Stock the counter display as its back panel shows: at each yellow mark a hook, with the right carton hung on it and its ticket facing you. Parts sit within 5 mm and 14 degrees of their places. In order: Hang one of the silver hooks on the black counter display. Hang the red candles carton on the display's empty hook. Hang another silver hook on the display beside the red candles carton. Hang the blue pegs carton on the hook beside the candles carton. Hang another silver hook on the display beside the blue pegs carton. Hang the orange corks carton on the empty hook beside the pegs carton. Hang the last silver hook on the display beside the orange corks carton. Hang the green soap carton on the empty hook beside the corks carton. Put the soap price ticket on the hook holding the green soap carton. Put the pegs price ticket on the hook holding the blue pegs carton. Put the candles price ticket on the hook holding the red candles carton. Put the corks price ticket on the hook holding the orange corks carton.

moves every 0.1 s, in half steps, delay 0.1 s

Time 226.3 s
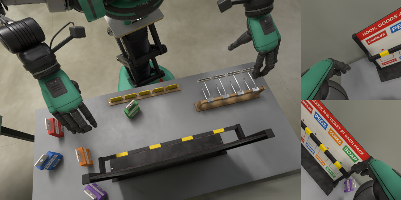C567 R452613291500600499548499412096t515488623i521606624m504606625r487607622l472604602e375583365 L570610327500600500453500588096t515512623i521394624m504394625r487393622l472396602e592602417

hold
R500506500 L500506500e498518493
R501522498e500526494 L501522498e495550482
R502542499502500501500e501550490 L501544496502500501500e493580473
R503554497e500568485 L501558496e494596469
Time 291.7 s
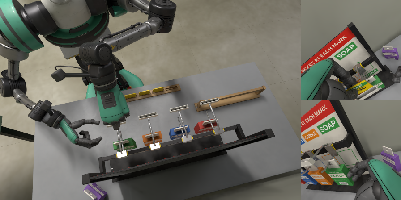C567 R443667285587544520520503402050t515514624i524580625m507579625r490540566l478540559e330678344 L469630288500600499476501597000t515462624i525450626m507448625r490457556l478458551e509613378

L499512504498492499500
L501516504500494500500
L501518502
L499518502
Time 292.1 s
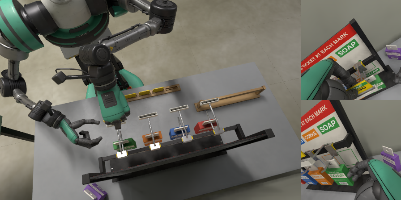C567 R443667285587544520520503402050t515514624i524580625m507579625r490540566l478540559e330678344 L469632288501600497470503595000t515462624i525450626m507448625r490457556l478458551e510614378

L500516500
L500516500
hold
hold
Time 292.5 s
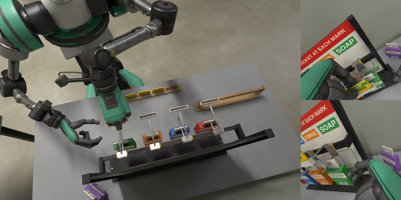C567 R443667285587544520520503402050t515514624i524580625m507579625r490540566l478540559e330678344 L469636288501600497470503595000t515462624i525450626m507448625r490457556l478458551e510615379

hold
L499500502t503486495i497507497m499506497
Lt501495499i499502499m499502499
Lt500501500i500499500m500499500
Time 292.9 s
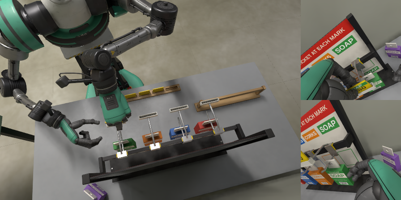C567 R443667285587544520520503402050t515514624i524580625m507579625r490540566l478540559e330678344 L469637288501600497470503595000t515462624i524449626m507448625r490457556l478458551e510616379

L501500502t500501500m500499500
Lt500502500i500499500m500498500
Lt500502500i500498500m500498500
Lt500505500i500492500m500494500r500501501l500501501
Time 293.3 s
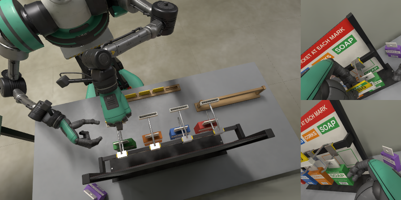C567 R443667285587544520520503402050t515514624i524580625m507579625r490540566l478540559e330678344 L469637289501600497470503595003t515465625i525448626m507446625r490457556l478458551e511616379

Li500490500m500494500r500501502
Lt500502500i499493500r500502506l500501504
Lt500499500m499498500r500501504l501502506
Lr500503504
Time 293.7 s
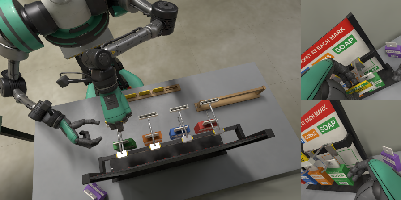C567 R443667285587544520520503402050t515514624i524580625m507579625r490540566l478540559e330678344 L469637289501600497470503595015t515469625i524439626m507440625r490458558l478459552e511616379

Li500501500r500501505l500500503
Ll500500502
hold
Ll501501502
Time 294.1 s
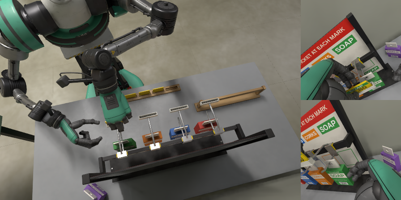C567 R443667285587544520520503402050t515514624i524580625m507579625r490540566l478540559e330678344 L469637289501600497470503595014t515468625i524439626m506439625r490460565l478460558e511616379

Lt500505500i500495500m500495500r500500501
L500496500t500510500i500489500m500490500
L500480500t500510500i500489500m500489500
L500454500t500507500m500493500
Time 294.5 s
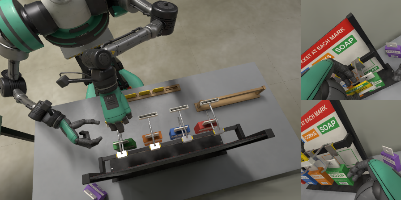C567 R443667285587544520520503402050t515514624i524580625m507579625r490540566l478540559e330678344 L469636289501600497470503595026t515474625i524432626m506432625r490460566l479461560e511616379

L494440519
L487440550e511468518
L480470575
L478514583500502500500
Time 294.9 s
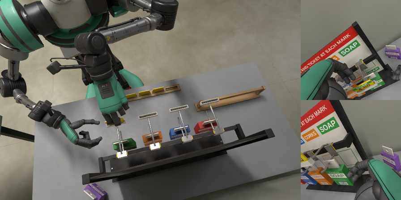C567 R443667285587544520520503402050t515514624i524580625m507579625r490540566l478540559e330678344 L468626295501600497470503595036t515478625i524428626m506428625r490460566l479461560e511611380

L476558576
L477584564502504501500
L477594556504504501500e528540525
L478596554504504501500
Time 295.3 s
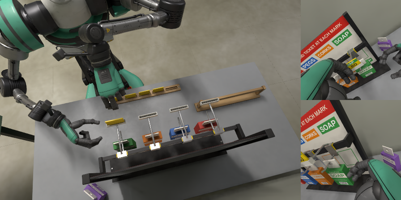C567 R443667285587544520520503402050t515514624i524580625m507579625r490540566l478540559e330678344 L463637309501600497471503596036t515478625i524428626m506428625r490460566l479461560e518616386

L478596554
L478594554502504501500
L478594554502504501500
L478594554502504501500e513538520
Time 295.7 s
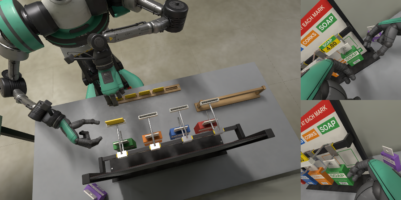C567 R443667285587544520520503402050t515514624i524580625m507579625r490540566l478540559e330679344 L459657320501600498474502596036t515478625i524428626m506428625r490460566l479461560e522625391

L478594554502504501500e511536520
L478594554502504501500e507540519
L478594554502504501500e503544518
L478594554502504501500e502544515
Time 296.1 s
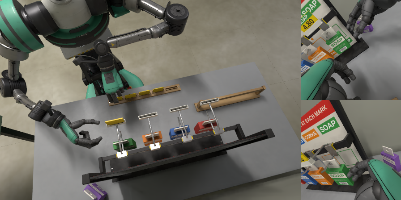C567 R443667285587544520520503402050t515514624i524580625m507579625r490540566l478540559e330679344 L454678332500600499476501597036t515478625i524428626m506428625r490460566l479461560e525635396

L479586550502504501500e500544515
L483574543e499536512
L488548528502502501500
L494524513
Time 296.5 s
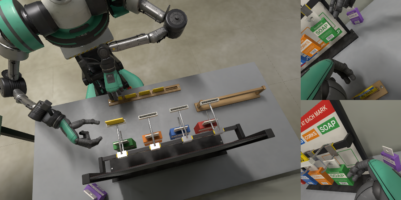C567 R443667285587544519520503402050t515514624i524580625m507579625r490540566l478540559e330679344 L451693340500600500478500598036t515478625i524428626m506428625r490460566l479461560e525641398

hold
hold
hold
L506514495t500493500i500507500m500505500
L511530491
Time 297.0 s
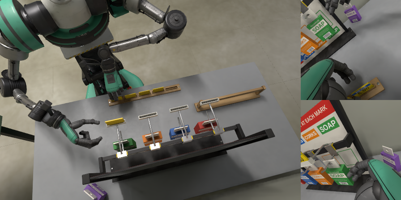C567 R443667285587544520520503402050t515514624i524580625m507579625r490540566l478540559e330678344 L450694341500600500479500598036t515478625i524428626m506428625r490460566l479461560e524642398

L513540491i500507500m500505500
L509540492498498499500t500495500i500507500m500505500
L505536497t500495500i500507500m500505500
L500532500i500507499m500505500
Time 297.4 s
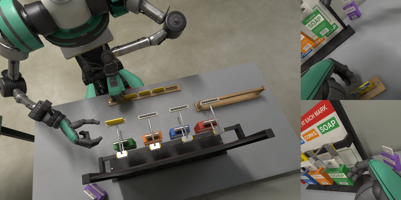C567 R443667285587544520520503402050t515514624i524580625m507579625r490540566l478540559e330679344 L452702339500600500478500598020t515470625i524437626m506435625r490460566l479461560e524646400

L500518500t500495500i500508499m500505500
L500508500t500495500i500507500m500505500
Lt500495500i500505500m500505500
Lt500494500i500504500m500505500
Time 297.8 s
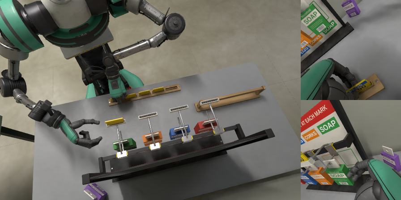C567 R443667285587544520520503402050t515514624i524580625m507579625r490540566l478540559e330678344 L452706339500600500478500597008t515465625i524445626m506440625r490460566l479461560e524648401

Lt500496500m500505500
Lt500500499i499502499m500505499
Lt500495499i499504499m500501500
R484496504 Lt501488496i498506498m500502498r500500499l500500499
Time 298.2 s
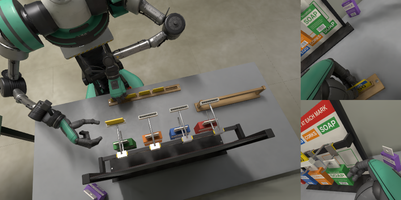C567 R443667286587544520520503402050t515514624i524580625m507579625r490540566l478540559e330678344 L452706339500600500478500597002t515463625i524447626m506446626r490460566l479461560e524648401

R459488513 L500498500t501481494i498508497m500504497r500500497l500500497
R432482526 L500484500t502479492i497511495m499507496l501500497
R415476534 L500464500t502481493r500500497e504478493
R408474536500500500500 L501440490r500500497l501499497
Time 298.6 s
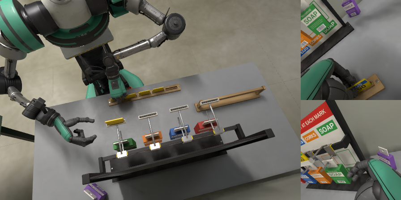C567 R436665288588544519520503402050t515514624i524580625m507579625r490540566l478540559e323676348 L452705339500600500478500597000t515461625i524447626m506446625r490460564l479461557e524647401

R406474535 L505422474i497510496
R406474537 L508410459r500500497
R404474537 L510406451r500500497l500500498
R413476533 L511404447e495450476
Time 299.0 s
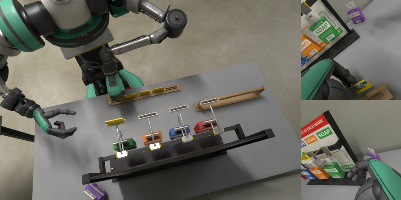C567 R415659296587545519520503402050t515514624i524580625m507579625r490540566l478540559e308669366 L454688333500600500478500597000t515461625i524448626m506446625r490460560l479460554e525638397

R428480527 L512402445i497511496r500499497l500500498e493448475
R451486519 L512402443e489452474
R474494509 L512404443e486456475
L513412450r499499499l500499499
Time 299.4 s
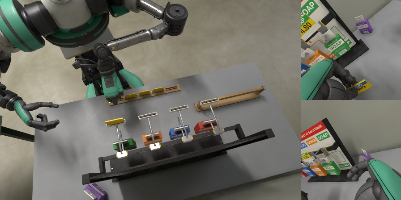C567 R402656301587545519520503402050t515514624i524580625m507579625r490540566l478540559e307671376 L456671323500600500478500598000t515461625i524448626m506446625r490460557l479460552e523631393

L510424457
L506450473
L502474486r500498499l500499499
L501494496
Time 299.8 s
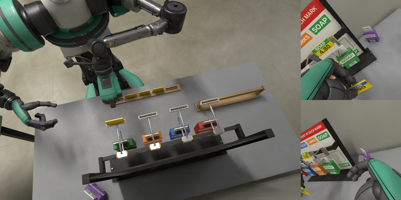C567 R401656301587545519520503402050t515514624i524580625m507579625r490540566l478540559e307671377 L457655315500600500478500598000t515461625i524448626m506446625r490459557l478459551e520624388

hold
hold
hold
hold
B500502499
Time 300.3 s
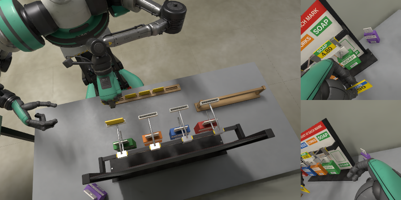C567 R401656301587545519520503402050t515514624i524580625m507579625r490540566l478540559e307671377 L458655314500600500478500598000t515461625i524448626m506446625r490457556l478458551e520624388

B500507497
B499515495
B499524492
B499532489
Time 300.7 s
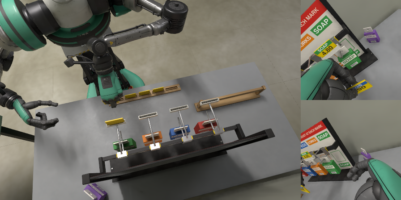C567 R403656303588545519519503402050t515514624i524580625m507579625r490540566l478540559e309671379 L459655315500600500479500598000t515461625i524448626m506446625r490457556l478458551e522624389

B499539486
B499546484
B499552481
B498557479
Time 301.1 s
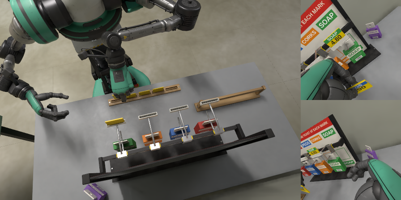C567 R414656313588545514515503401050t515514624i524580625m507579625r490540566l478540559e325671394 L471655322500600500484500599000t515461625i524448626m506446625r490457556l478458551e539624393

R504498501 B498561478
B498565477
B499567476
B499569475
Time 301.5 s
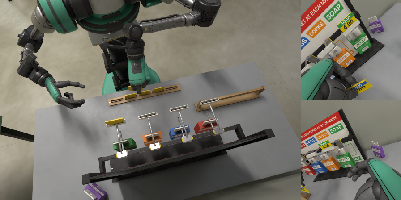C567 R430656325589545509508503400050t515514624i524580625m507579625r490540566l478540559e346671412 L488655331500600500490500600000t515461625i524448626m506446625r490457556l478458551e559624397

B499569475
B498569475
B498567476
B498564477
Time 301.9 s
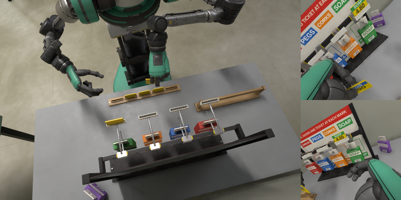C567 R446656335589545503502503400050t515514624i524580625m507579625r490540566l478540559e364671425 L504655338500600500496500600000t515461625i524448626m506446625r490457556l478458551e576624399

B499560479
B499555480
B499550482
Lm500506497 B499543484
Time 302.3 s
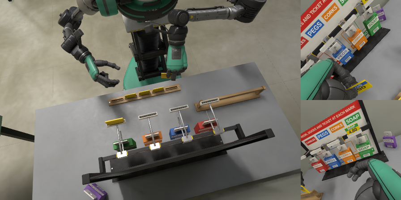C567 R462656345589545498496503400050t515514624i524580625m507579625r490540566l478540559e386671439 L520655344500600500502500600000t515461625i524448626m506446625r490457556l478458551e596624401

B499536487
B499529490
B499521493
B499513496
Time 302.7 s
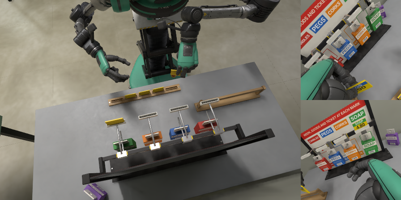C567 R472656350589545495492503400050t515514624i524580625m507579625r490540566l478540559e401671448 L529655347500600500506500600000t515461625i524448626m506446625r490457556l478458551e609624401

hold
hold
hold
hold
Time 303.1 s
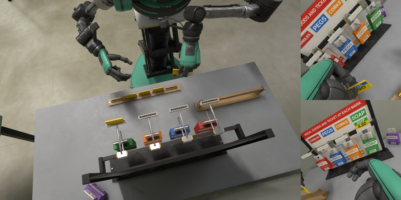C567 R473656350589545494492503400050t515514624i524580625m507579625r490540566l478540559e404671449 L530655347500600500506500600000t515461625i524448626m506446625r490457556l478458551e612624401

hold
L500486477500496500500
L496470449500492500500
L491458424500488500500
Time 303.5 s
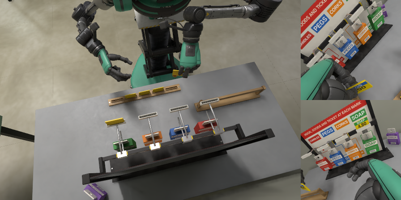C567 R473656350589545494492503400050t515514624i524580625m507579625r490540566l478540559e404671449 L530652343500600500503500600000t515461625i524448626m506446625r490457556l478458551e609623399

L489454416500486500500
L490450412500484500500
L492450412498484499500e439464474
L492450412498486499500
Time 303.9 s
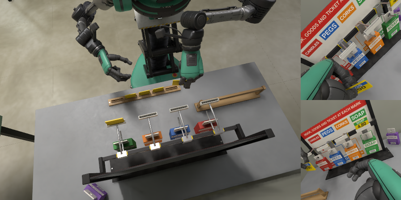C567 R473656350589545494492503400050t515514624i524580625m507579625r490540566l478540559e404671449 L528644327500600501495499600000t515461625i524448626m506446625r490457556l478458551e601619394

L493450410498486499500
L493448410498484499500
L492450412498484499500
L493456425498486501500
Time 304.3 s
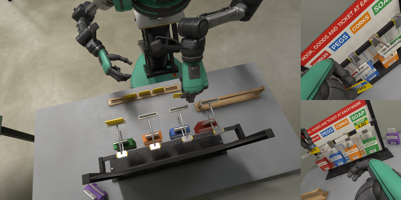C567 R473656350589545494492503400050t515514624i524580625m507579625r490540566l478540559e404671449 L527633307500600502483499599000t514461625i524448626m506446625r490457556l478458551e580610389

L494466442496490501500e423466498
L497480468496494499500
hold
hold
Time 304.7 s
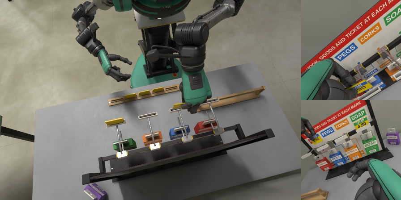C567 R473656350589545494492503400050t515514624i524580625m507579625r490540566l478540559e404671449 L526629300500600501478499598000t514461625i524448626m506446625r490457556l478458551e569606389

hold
hold
L499504502498496501500
L498508506494492500500e516498501
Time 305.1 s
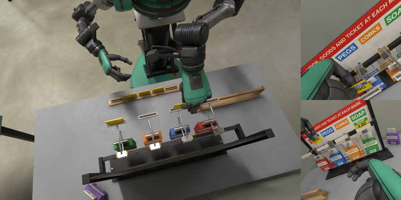C567 R473656350589545494492503400050t515514624i524580625m507579625r490540566l478540559e404671449 L526629300500600500477500597000t514461625i524448626m506446625r490457556l478458551e570606389

L497512510494490500500e516492501
L495510509494490500500e512492501
L498514508496490501500
L496516507496490501500
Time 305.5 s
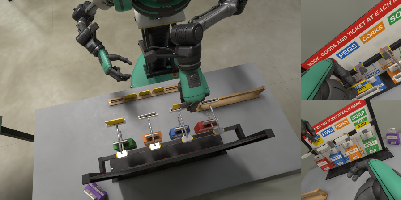C567 R473656350589545494492503400050t515514624i524580625m507579625r490540566l478540559e404671449 L525631301500600495471505595000t514461625i524448626m506446625r490457556l478458551e573605389

L499518504498494499500
L499520502
L502520501
L500518500
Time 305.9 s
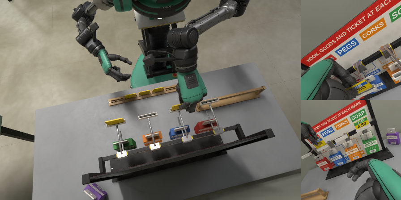C567 R473656350589545494492503400050t515514624i524580625m507579625r490540566l478540559e404671449 L525635301500600494468506595000t514461625i524448626m506446625r490457556l478458551e574607389

L502512501
hold
hold
hold
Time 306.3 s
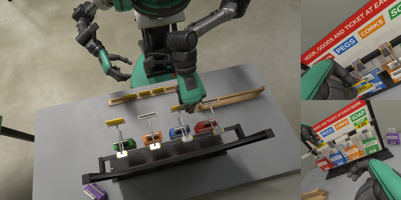C567 R473656350589545494492503400050t515514624i524580625m507579625r490540566l478540559e404671449 L525637301500600494468506595000t514461625i524448626m506446625r490457556l478458551e575608389

L499500502t502490497i499506498m500503499
Lt500501500i500501500m500501500
Li500499500m500499500
Lt500501500i499498500m500498500
